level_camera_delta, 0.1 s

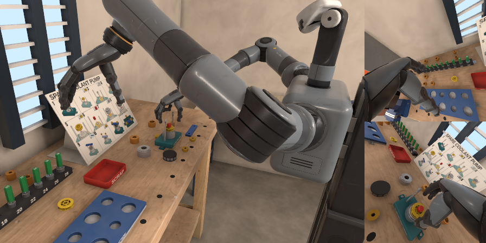R -35 475 1093, 0 100 -1, -98 0 -20, 66, tips 17 5 124, 27 88 125, 6 88 125, -13 40 66. L -196 216 594, 0 100 0, 98 0 20, 96, tips 17 13 122, 29 -106 123, 6 -107 125, -18 -107 121. Base. Camera 588, 2 41 91, 100 -5 0

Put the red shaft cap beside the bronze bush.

R499500501t500500500i500500500m500500500r500500499 L500500500 B500500500
